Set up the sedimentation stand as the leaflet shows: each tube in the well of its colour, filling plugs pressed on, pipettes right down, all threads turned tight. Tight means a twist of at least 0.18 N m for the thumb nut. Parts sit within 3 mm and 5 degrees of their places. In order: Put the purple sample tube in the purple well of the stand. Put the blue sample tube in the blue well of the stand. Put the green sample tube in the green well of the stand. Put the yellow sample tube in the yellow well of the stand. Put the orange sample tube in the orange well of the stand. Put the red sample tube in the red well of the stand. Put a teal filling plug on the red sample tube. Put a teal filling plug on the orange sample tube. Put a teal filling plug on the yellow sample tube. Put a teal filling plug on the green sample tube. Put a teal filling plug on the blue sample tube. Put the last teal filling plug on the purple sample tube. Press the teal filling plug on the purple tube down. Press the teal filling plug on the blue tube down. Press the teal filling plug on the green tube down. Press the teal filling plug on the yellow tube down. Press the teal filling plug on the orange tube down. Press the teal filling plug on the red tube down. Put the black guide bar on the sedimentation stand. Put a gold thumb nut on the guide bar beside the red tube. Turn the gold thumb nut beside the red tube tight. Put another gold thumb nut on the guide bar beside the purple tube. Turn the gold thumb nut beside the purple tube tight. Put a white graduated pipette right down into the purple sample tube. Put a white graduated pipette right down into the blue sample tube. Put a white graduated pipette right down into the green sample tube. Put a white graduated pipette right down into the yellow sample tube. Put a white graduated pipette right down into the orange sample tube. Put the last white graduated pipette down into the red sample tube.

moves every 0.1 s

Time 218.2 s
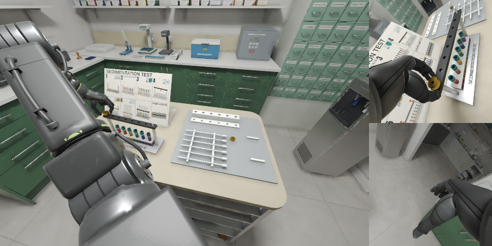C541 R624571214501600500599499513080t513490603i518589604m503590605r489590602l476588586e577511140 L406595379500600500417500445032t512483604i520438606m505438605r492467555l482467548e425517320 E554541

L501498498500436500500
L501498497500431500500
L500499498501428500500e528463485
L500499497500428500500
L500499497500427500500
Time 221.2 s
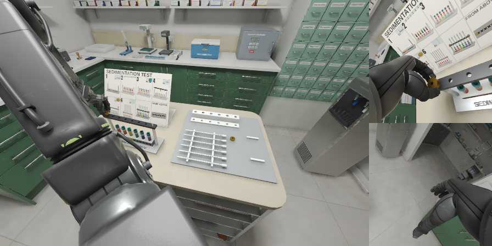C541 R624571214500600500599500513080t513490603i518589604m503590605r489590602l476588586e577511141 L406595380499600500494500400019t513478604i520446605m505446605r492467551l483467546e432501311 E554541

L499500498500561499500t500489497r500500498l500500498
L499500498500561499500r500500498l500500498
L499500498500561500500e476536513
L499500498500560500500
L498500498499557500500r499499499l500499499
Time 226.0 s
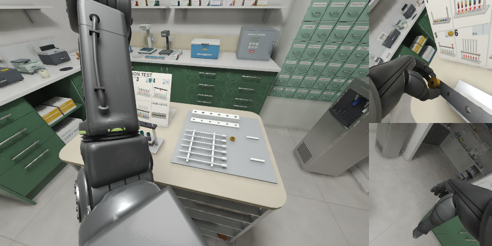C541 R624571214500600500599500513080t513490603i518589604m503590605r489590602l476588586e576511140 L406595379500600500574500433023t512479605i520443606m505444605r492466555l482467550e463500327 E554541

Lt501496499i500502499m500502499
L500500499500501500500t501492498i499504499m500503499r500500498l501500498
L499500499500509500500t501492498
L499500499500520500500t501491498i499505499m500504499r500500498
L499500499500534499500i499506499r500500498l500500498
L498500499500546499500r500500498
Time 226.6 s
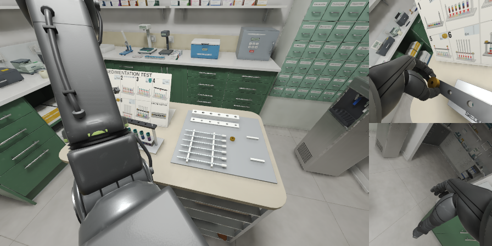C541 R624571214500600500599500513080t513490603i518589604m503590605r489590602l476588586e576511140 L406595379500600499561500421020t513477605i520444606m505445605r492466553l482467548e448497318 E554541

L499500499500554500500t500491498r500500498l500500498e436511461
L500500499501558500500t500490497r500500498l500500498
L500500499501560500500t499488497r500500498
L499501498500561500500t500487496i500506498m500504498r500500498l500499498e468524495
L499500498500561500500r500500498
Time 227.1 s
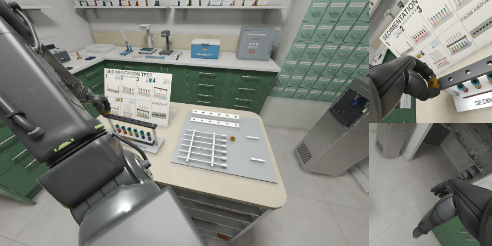C541 R624571214500600500599500513080t513490603i518589604m503590605r489590602l476588586e577511141 L406595380500600500488500401019t513477604i520445606m505446605r492466550l482466545e427503308 E554541

L499500498500561500500r500499498l500499498
L499500499500561500500t500488497
L499500499499560500500
L499500498499556500500
L499500498499550500500r499499499
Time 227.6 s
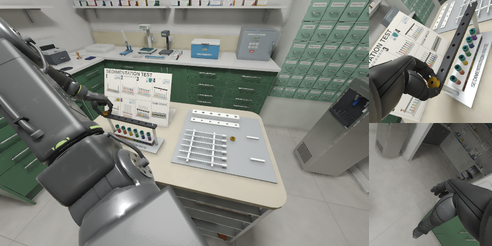C541 R624571214500600500599500513080t513490603i518589604m503590605r489590602l476588586e577511140 L406595379500600501418500442019t513476604i521444605m505445605r492465548l482465543e420516314 E554541

L499500498499535500500
hold
hold
hold
hold
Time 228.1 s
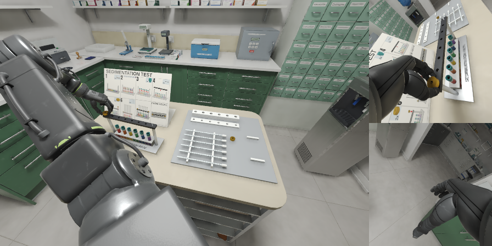C541 R624571214500600500599500513080t513490603i518589604m503590605r489590602l476588586e576511140 L406595379500600500405500470019t512476604i521444605m505444605r491464547l482465543e419523318 E554541

hold
Lt501492498i499506499m500505499
Lt500497500i499502500m500502500
Lt500501500i500499500m500499500
Lt500501500i500499500m500499500
Lt500502500i500498500m500498500
Lt500503500i500498500m500498500
Lt500505500i500495500m500495500r500500501l500500501
Lt501505500m500495500r500502503l500501503
Li499498500m501497500r500501505
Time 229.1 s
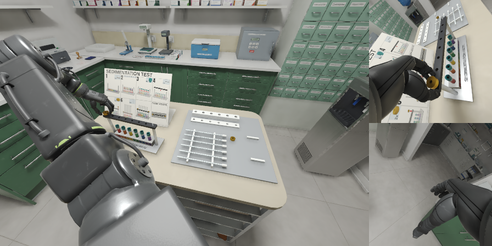C541 R624571214501600500599499513080t513490603i518589604m503590605r489590602l476588586e577511140 L406595379500600500405500470031t512481604i521438606m505438605r491465548l481466544e419523318 E554541

Lm501500500r500501503l501501504
L500499499500498500500l501501503
L500498499500488500500r500500502l501501503
L500497499500475500500
L501497499501458500500
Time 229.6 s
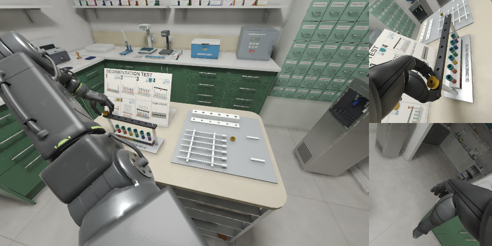C541 R624571214501600500599499513080t513490603i518589604m503590605r489590602l476588586e577511140 L406595379500600499409499460032t512483604i520438606m506438605r491466553l482467549e420521317 E554541

L501497498501445500500r500500502l500500501
L501498498501436500500
L501498498500431500500
L501499498500429500500r500500501
L500499498500428500500
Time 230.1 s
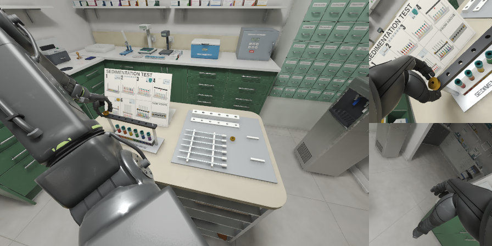C541 R624571214501600500599499513080t513490603i518589604m503590605r489590602l476588586e577511141 L406595380500600500469500405032t512483604i520438606m506438605r491466555l482467550e425505309 E554541

L500499498500428500500
L500499497500430501500
L500500497500439501500
L501500498500449501500
L500500499500458501500
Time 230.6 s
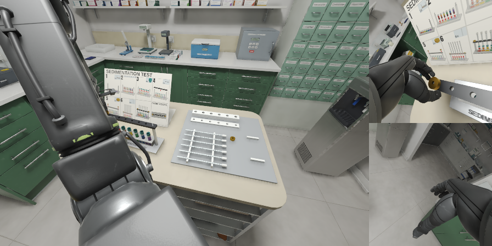C541 R624571214501600500599499513080t513490603i518589604m503590605r489590602l476588586e576511141 L406594379501600500555499417032t512483604i520438606m506438605r491466555l482467550e445497317 E554541

L500500500500472501500
L500501500
hold
hold
hold
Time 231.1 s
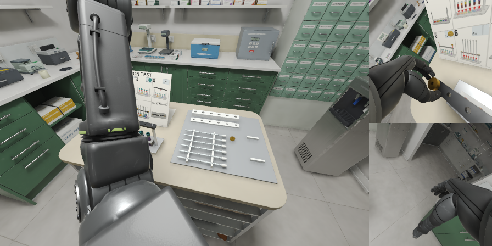C541 R624571214500600500599500513080t513490603i518589604m503590605r489590602l476588586e576511140 L406595379500600500574500433032t512483604i520438606m506438605r491466555l482467550e463500327 E554541

hold
L501500499500500500500t500497500i500505500m500503500
L500500499t500495500i500507500m500505500
Li500507500m500505500
Lt500496500i500505499m500506500
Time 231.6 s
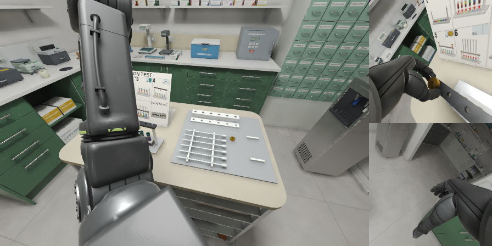C541 R624571214500600500599500513080t513490603i518589604m503590605r489590602l476588586e576511140 L406595379500600500574500433023t513479604i520444606m506442605r491466555l482467550e463500327 E554541

Lt500496500i500502499m500505500
L499500499500501500500t500498499i500504499m500501499
L500500499500509500500t501493498i499506498m499502498r500500498l500499499
L500500498500520500500t501492498i499507499l501500498
L499500498501534499500m500503499r500500497l501500498
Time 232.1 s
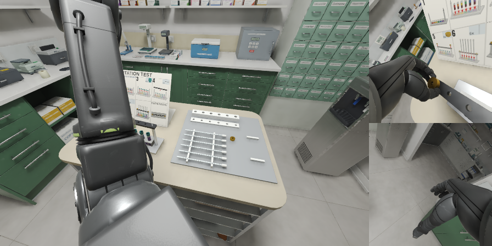C541 R624571214500600500599500513080t513490603i518589604m503590605r489590602l476588586e576511140 L406595379500600499568500427020t513478604i520445605m505445605r491466554l482467549e455498323 E554541

L499499498501546499500l501500498
L499500498501554500500t499492498i499507498r500500498l501500498
L500500499500559500500t499491498i499508498m500503499r500500498l500500498e447516472
L500500499500560500500t499490498m500504499r500500498l500500498
L499500498500561500500t500489497r500500498l500500498
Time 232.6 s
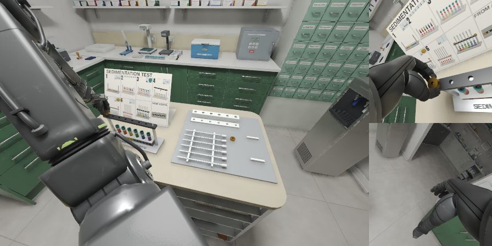C541 R624571214500600500599500513080t513490603i518589604m503590605r489590602l476588586e577511141 L406595380500600500504500400019t513478604i520446606m505446605r492466551l482467546e430501308 E554541

L498500497500561500500r500500498
L498500497500561500500r500499498l500499498
L499500498500561500500
L499500498500560500500
L499500498499556500500
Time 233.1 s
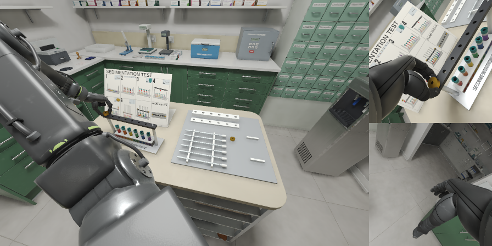C541 R624571214500600500599500513080t513490603i518589604m503590605r489590602l476588586e577511140 L406595379500600501428500430019t513477604i521445606m505445605r492465548l482466543e420514311 E554541

L498500498499550500500i498508497r500499499l500499499
L498500498499535500500
hold
hold
hold
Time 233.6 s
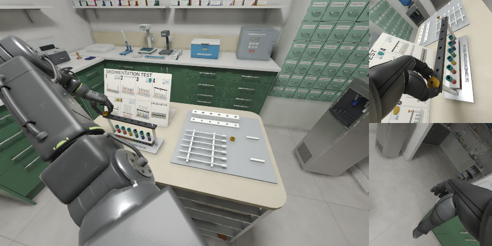C541 R624571214500600500599500513080t513490603i518589604m503590605r489590602l476588586e576511140 L406595379500600500405500470019t513476604i520445606m505445605r492465547l482465543e418523318 E554541

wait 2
Lt501493498i499507498m500504498
Lt500498500i500503500m500501500
Lt500501500i500499500m500499500
Lt500502500i500499500m500499500
Lt500502500i500499500m500499500
Lt500503500i500498500m500498500
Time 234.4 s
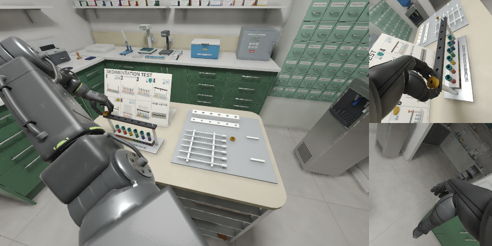C541 R624571214500600500599500513080t513490603i518589604m503590605r489590602l476588586e577511140 L406595379500600500405500470023t512478604i521442606m505442605r492465547l482465543e418524318 E554541

Lt500505500i499495499m500496500r500500501l500500501
Lm500496500r500501504
Lr500501503l500501503
Li500499500m500499500r500501505l501503504
L501499499500498500500i500501500l501501505
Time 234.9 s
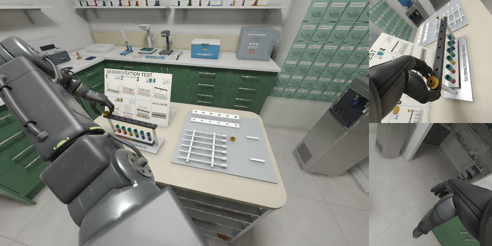C541 R624571214501600500599499513080t513490603i518589604m503590605r489590602l476588586e577511140 L406596379500600500405500470033t512482604i520437605m505437605r492466551l482467546e419524318 E554541

L501498499500488500500m500501500r500500504
L501497499500474500500r500500502l500500502
L500497499501457500500l500500501
L500497498501444500500r500500501l500500501
L500498498501435500500t500501501
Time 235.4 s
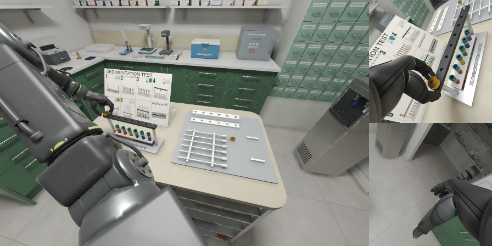C541 R624571214501600500599499513080t513490603i518589604m503590605r489590602l476588586e577511140 L406595379500600500423500436032t512483604i520438605m505438605r492466555l482467549e420515312 E554541

L501498498500430500500
L501498498500428500500
L500499497500427500500
L500499497500427501500
L500499497500429501500
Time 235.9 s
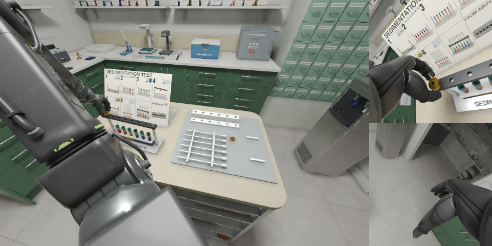C541 R624571214501600500599499513080t513490603i518589604m503590605r489590602l476588586e577511141 L406595380501600500510500401033t512484605i520438605m505438605r492466556l482467550e430501308 E554541

L500500498500436501500
L501500498500445501500
L501500499500457501500
L501501500500473501500
hold
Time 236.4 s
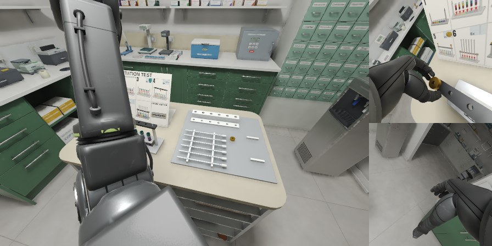C541 R624571214501600500599499513080t513490603i518589604m503590605r489590602l476588586e576511140 L406595379500600500573500432033t512484605i520438605m505438605r492466556l482467550e461500326 E554541

hold
hold
hold
hold
Lt501494500i500504500m500505500
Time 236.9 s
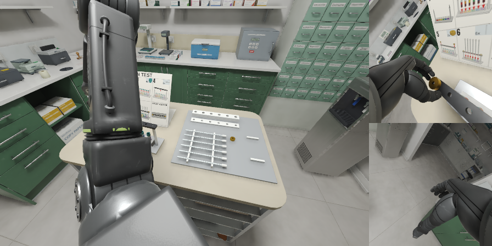C541 R624571214501600500599499513080t513490603i518589604m503590605r489590602l476588586e577511141 L406595379500600500576500435033t512484605i520438605m505438605r492466556l482467550e466501329 E554541

L500501499
Lt500494500i500504500m500506500
Lt500494500i500504500m500505500
Lt500500499i500504500
L499500499500501500500i500502500m500501499
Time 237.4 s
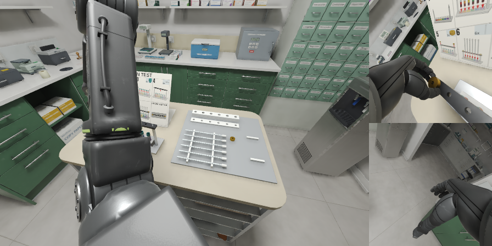C541 R624571214500600500599500513080t513490603i518589604m503590605r489590602l476588586e576511140 L406595379500600500576500435021t513478605i520443605m505445606r492466556l482467550e465501329 E554541

L499500499500509500500t500493498m500503498
L499500499500520500500t500488498i499503499m500504498r500500498l500500498
L499499498501534499500t501485496i499505498m500506498
L499500498501546499500t500488498i500504499m500505499r500500497l501500498
L499500499501554500500t500491498i500504499l501499498e425510454
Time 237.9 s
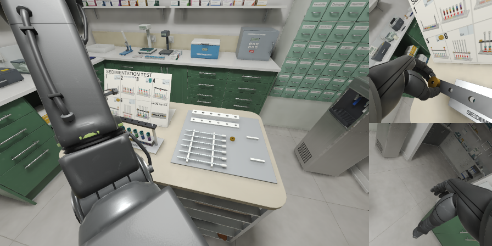C541 R624571214500600500599500513080t513490603i518589604m503590605r489590602l476588586e576511140 L406595379500600499553499415019t514476604i520443605m505445605r492466553l482467548e443497315 E554541

L499500500501559500500t499490498r500500498
L499500500500560500500t499489497i499505499m500506498r500500498l500500498
L499500499500561500500t499487496r500500498l500500498e463526489
L499500498500561500500i499505499r500500498
L499500498500561500500r500500498l500500498
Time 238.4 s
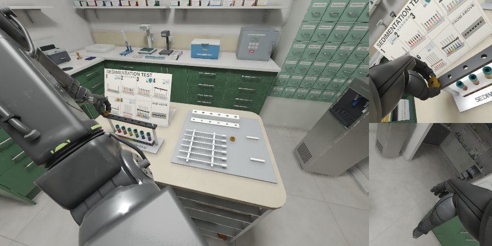C541 R624571214500600500599500513080t513490603i518589604m503590605r489590602l476588586e577511141 L406595380500600500474500403019t513477605i520444605m505446605r492466550l482466545e424505307 E554541

L499500498500561500500r500500498
L499500498499560500500
L499500498499557500500
L499500498499550500500t499488497i499506498r499499499l500499499
L499500498499535500500
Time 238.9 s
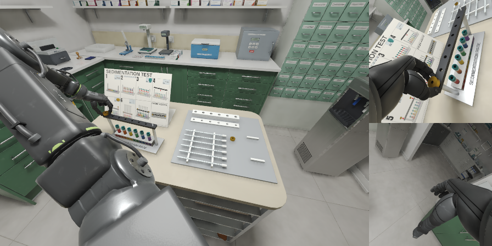C541 R624571214500600500599500513080t513490603i518589604m503590605r489590602l476588586e577511140 L406595379500600501412500452019t513476604i520443605m505445606r492466548l482466543e418519314 E554541

hold
hold
Lt499489497m500508497r500499499
hold
hold
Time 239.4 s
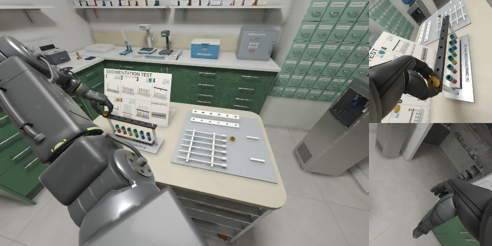C541 R624571214500600500599500513080t513490603i518589604m503590605r489590602l476588586e576511140 L406595379500600500406500467019t513475604i520443605m506445606r491465547l482465543e417523317 E554541

Lt500492498i500505499m500506498
Lt500497500i500502500m500502500
Lt500501500i500499500m500499500
Lt500501500i499499500m500499500
Lt500502500i500498500m500498500
Lt500503500i500498500m500498500
Lt500506500i500495500m500495500r500501501l500500501
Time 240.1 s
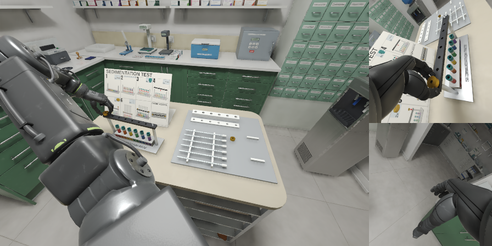C541 R624571214500600500599500513080t513490603i518589604m503590605r489590602l476588586e577511140 L406595379500600500406500467025t513478605i520440605m505441606r491464547l482465543e418523317 E554541

Lm500495499l501502502
Li500498500m500497499r500501505l500501504
Li500501500m500500499l500501503
L500499499500498500500m500501500
L500498499500488500500r500500502l500500503
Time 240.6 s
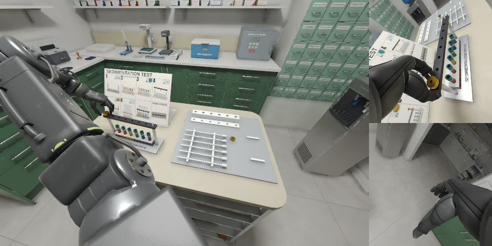C541 R624571214501600500599499513080t513490603i518589604m503590605r489590602l476588586e577511140 L406595379500600500406500466032t512483605i520438605m505438605r491466552l482467547e418523317 E554541

L500497499500475500500
L501497499501458500500r500500502
L501497498501445500500
L501498497501436500500r500500502l501500501
L500498497500431500500
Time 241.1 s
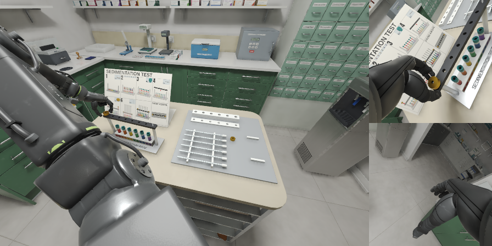C541 R624571214501600500599499513080t513490603i518589604m503590605r489590602l476588586e577511141 L406595380500600500438500422032t513483605i520438605m505438605r492466554l482467549e420512309 E554541

L500498498500429500500
L500499498500428500500
L501499498500428500500
L501499498500429501500
L500500498500438501500
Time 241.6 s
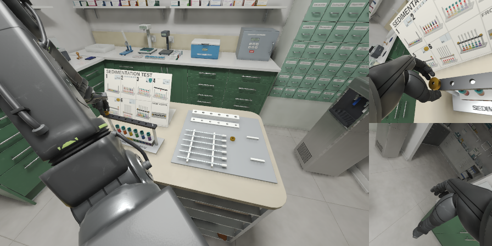C541 R624571214501600500599499513080t513490603i518589604m503590605r489590602l476588586e577511141 L406595379501600500530499405032t513483605i520438605m505438605r492466555l482467550e435499310 E554541

L500501498500447501500
L500500499500458501500
L500500500500473501500
L500500500
hold
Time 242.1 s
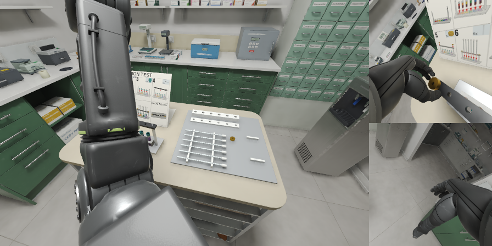C541 R624571214500600500599500513080t513490603i518589604m503590605r489590602l476588586e576511140 L406595379500600500575500434032t513483605i520438605m505438605r492466555l482467550e463500327 E554541

hold
hold
L500500499
L501500500500500500500t500496500i500504500m500504500
L501501500t500494500i500505500m500505500
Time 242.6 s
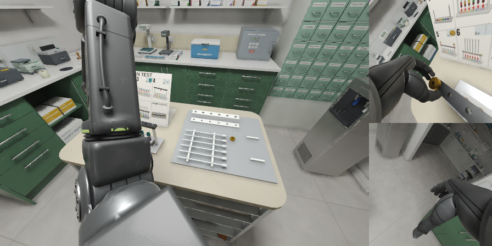C541 R624571214500600500599500513080t513490603i518589604m503590605r489590602l476588586e576511140 L406595379500600500576500435031t513482605i520439605m505439605r492466555l482467550e465501328 E554541

L500502499i500505500m500505500
Lt500495500i500505500m500505500
Lt500499500i500501500m500501500
Lt500495498i500502499m500501499
L499500499500503500500t501490497i499504498m500503498r500500498l500500498
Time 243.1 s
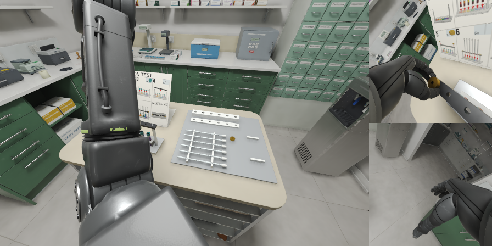C541 R624571214500600500599500513080t513490603i518589604m503590605r489590602l476588586e576511140 L406595379500600500576500435022t513478605i520443605m505444605r492466555l482467550e464501328 E554541

L499500499500511500500t501488496i499506498m500505498
L499500499500523500500t501489497i499505499r500500498
L498499499501537500500i499505499r500500498l501500498
L498500499501548500500r500500498
L499500499501555500500i499506499r500500498l501500498
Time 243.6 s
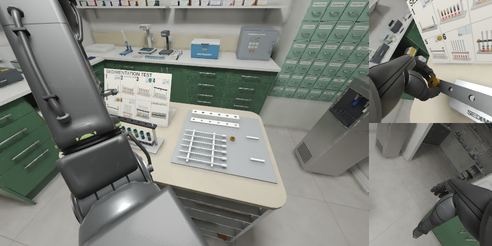C541 R624571214500600500599500513080t513490603i518589604m503590605r489590602l476588586e576511140 L406595379500600500550500413020t514477604i520444605m506445604r492466552l483467547e441497314 E554541

L499500499500558500500t499489497r500500498l500500498e444519469
L499500499500560500500
L499500499500561500500r500500498l500500498
L499500498500561500500
L499500498500561500500
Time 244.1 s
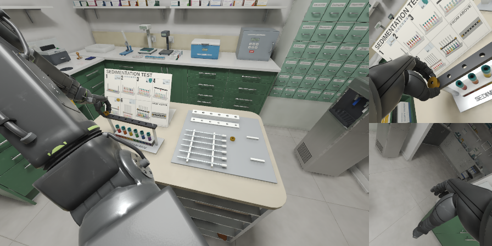C541 R624571214500600500599500513080t513490603i518589604m503590605r489590602l476588586e577511141 L406596380500600500471500404019t513477604i519444605m506445604r492466549l482467544e423506306 E554541

L499500498499561500500t499489497r500499498l500499499
L499500499499560500500
L499500498499556500500
L499500498499547500500
L499500498499531500500
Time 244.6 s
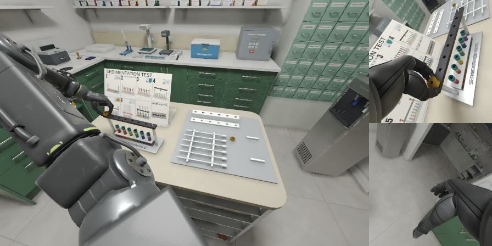C541 R624571214500600500599500513080t513490603i518589604m503590605r489590602l476588586e577511140 L406596379500600501411500453019t513476604i520444605m506445605r492465548l482466543e417520313 E554541

L499500498499517500500
hold
hold
hold
hold
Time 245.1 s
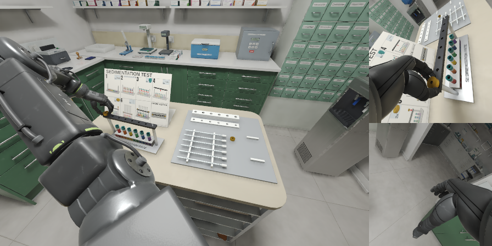C541 R624571214500600500599500513080t513490603i518589604m503590605r489590602l476588586e576511140 L406596379500600500406500467019t512476604i520444605m506444605r492465547l482466543e417524316 E554541

Lt500494499i500504499m500503499r500499500
Lt500499500i500501500m500501500r500499500
Lt500501500i500499500m500499500r500501500
Lt500501500i500499500m500499500r500501500
Lt500502500i500498500m500498500
Lt500503500i500498500m500498500
Lt500504500i499496500m500496500
Li499496500
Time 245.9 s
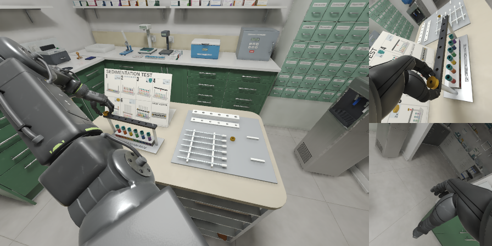C541 R624571214501600500599499513080t513490603i518589604m503590605r489590602l476588586e577511140 L406596379500600500406500467028t512480604i519440605m505439605r492466548l482466543e417524316 E554541

Li499496500
Li500497500m500501500
L500499499500496500500m500501500
L500498499500485500500
L500497499500470500500
L500497499501454500500t500501500
